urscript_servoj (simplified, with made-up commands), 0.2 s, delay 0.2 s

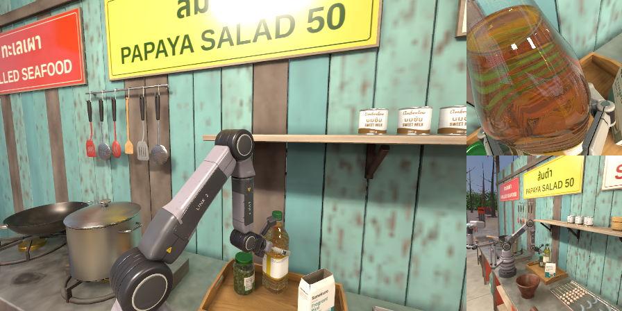R joints -20 40 139 0 -59 -1, 435 154 218, 82 29 -49, 33 -94 1, 77. Camera 17 -415 630, 40 91 -11, 92 -40 0
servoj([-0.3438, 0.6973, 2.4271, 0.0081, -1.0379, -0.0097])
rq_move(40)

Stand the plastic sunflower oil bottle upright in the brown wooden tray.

servoj([-0.3429, 0.8953, 2.3658, 0.0033, -1.1741, -0.0070])
rq_move(56)
